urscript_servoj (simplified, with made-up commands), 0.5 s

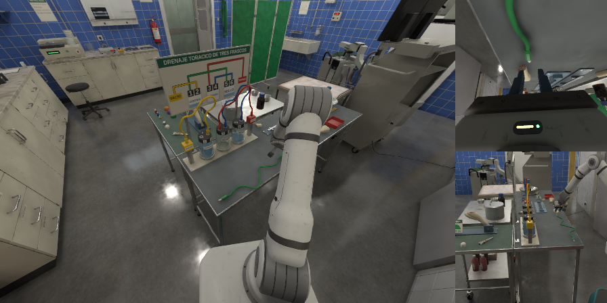R joints 21 40 105 -91 18 -65, 644 -298 65, 40 -49 -77, 78 63 1, 28. Torso joints 505. Base. Camera 5 139 700, 72 -10 -69, -14 -99 0
servoj([0.3648, 0.6932, 1.8340, -1.5818, 0.3222, -1.1308])
rq_move(190)
set_torso([0.505])
set_base([0.000, 0.000, 0.0000])

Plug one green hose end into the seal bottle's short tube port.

servoj([0.3666, 0.7039, 1.8362, -1.6426, 0.3293, -1.0832])
